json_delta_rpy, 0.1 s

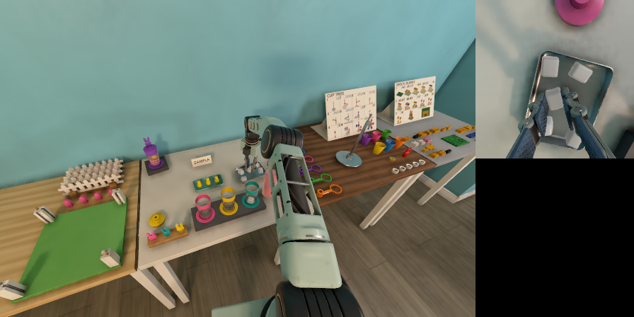R 709 -57 25, 0 0 -100, -73 -68 0, 23. Base. Camera 3 122 740, 74 -12 -66, -16 -99 0

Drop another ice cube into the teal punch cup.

{"arm": {"position": {"x": 0.1, "y": 0.1, "z": 11.0}, "grip": 0.14}}
